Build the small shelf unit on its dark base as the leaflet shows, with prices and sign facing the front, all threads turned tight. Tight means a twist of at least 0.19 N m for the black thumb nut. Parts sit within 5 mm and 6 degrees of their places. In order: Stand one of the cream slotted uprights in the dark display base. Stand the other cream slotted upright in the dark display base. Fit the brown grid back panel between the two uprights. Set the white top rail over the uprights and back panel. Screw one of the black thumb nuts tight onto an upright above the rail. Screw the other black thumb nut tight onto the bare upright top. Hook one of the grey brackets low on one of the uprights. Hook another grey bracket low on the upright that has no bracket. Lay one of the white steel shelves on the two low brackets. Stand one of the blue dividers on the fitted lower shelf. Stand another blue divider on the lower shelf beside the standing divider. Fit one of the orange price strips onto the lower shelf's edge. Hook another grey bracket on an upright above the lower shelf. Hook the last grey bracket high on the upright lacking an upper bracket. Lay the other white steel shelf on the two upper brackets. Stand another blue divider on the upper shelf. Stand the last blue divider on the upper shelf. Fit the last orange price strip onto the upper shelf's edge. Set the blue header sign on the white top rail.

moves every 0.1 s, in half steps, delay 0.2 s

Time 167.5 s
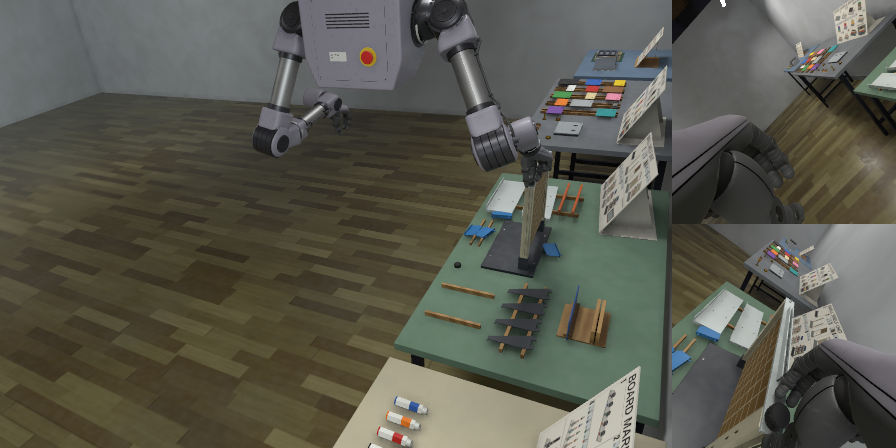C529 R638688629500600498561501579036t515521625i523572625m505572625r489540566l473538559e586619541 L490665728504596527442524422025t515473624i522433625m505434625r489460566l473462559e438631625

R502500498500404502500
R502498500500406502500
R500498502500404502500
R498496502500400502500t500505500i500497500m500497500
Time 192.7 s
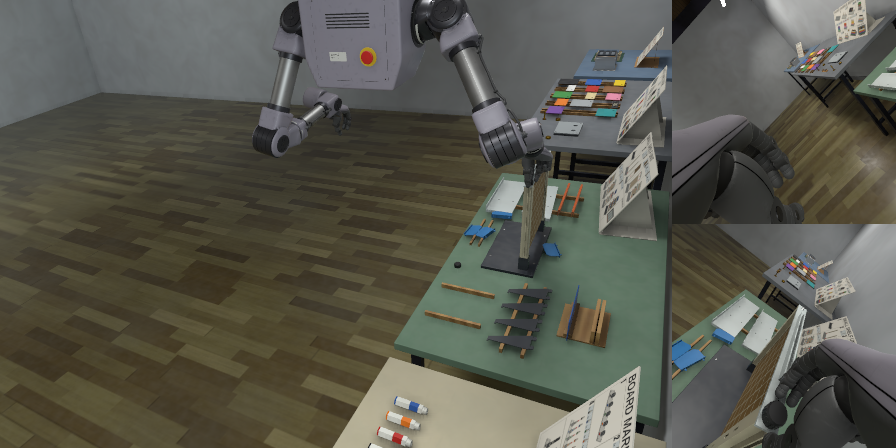C529 R638689629501600498550501587035t515522624i523573625m505572625r489540566l473537559e591617539 L491665728504596527442524422025t515473624i522433625m505434625r489460566l473462559e438631625

R500500500500406502500i500500501
R498500500498402502500
R498498500500396504500t500501501i500499501m500499501
R498498500500394504500t500505501i500496500m500496501
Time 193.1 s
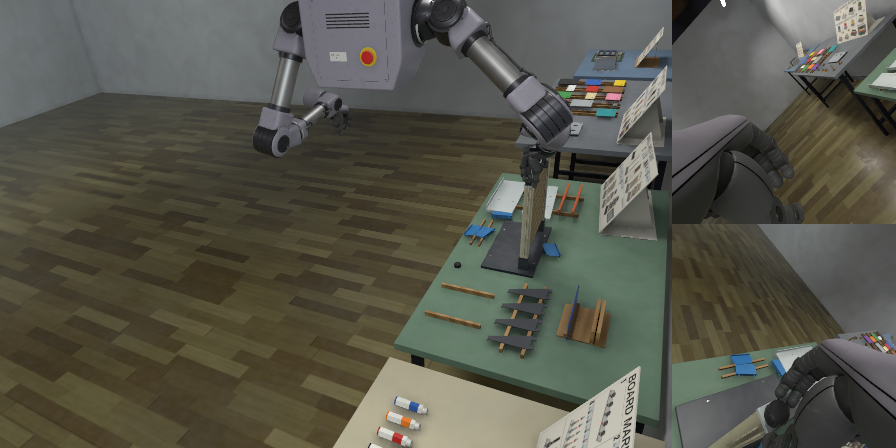C529 R638689629501600499482501598035t515522624i523573625m505571625r489540566l473537559e613604541 L491665728504596527442524422025t515473624i522433625m505434625r489460566l473462559e438631625

R498498502500406504500t500508500i499493499m500495500
R498498502500440504500t500506500i499493500m500495500
R500500500500486502500t500505500i499494500m500495500
R500502498498544500500t501500500i500498500m500498500
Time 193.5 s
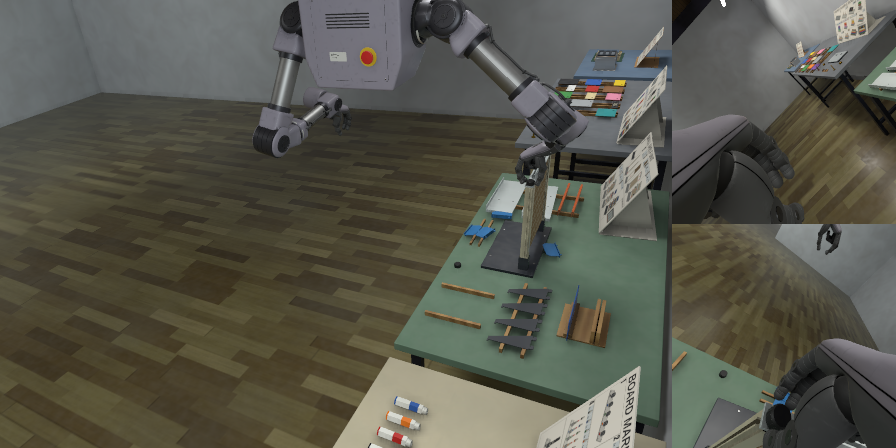C529 R637689630501600500421501561027t515526625i522569626m505568625r489540566l473537559e618611554 L490665728504596527442524422025t515473624i522433625m505434625r489460566l473462559e438632625

R500500500498586500500t501506498i500497499m500498499
R500500498498602500500t502513496i500495498m500495498r500500497l500500498
R500500500500602500500t502519494i499492497m500493497
R498500502502600498500m500492497r500500497l500500497
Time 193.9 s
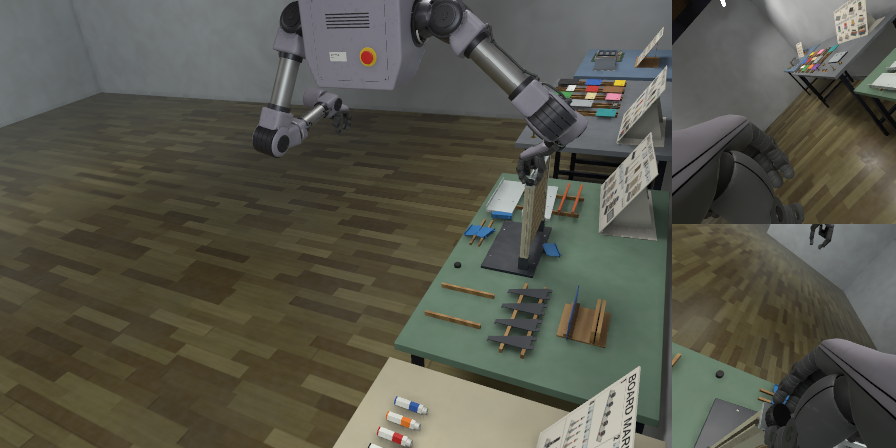C529 R638689630501600499436501577021t515529625i522564625m505564625r489540566l473537559e618608549 L491665728504596527442524422025t515473624i522433625m505434625r489460566l473462559e438631625

R498500504504600498500i499492498m500491497r500500497
R498498504502602498500l500500498
R500498502502604498500r500500497l500500498
R500498502500606498500r500501497l500500498
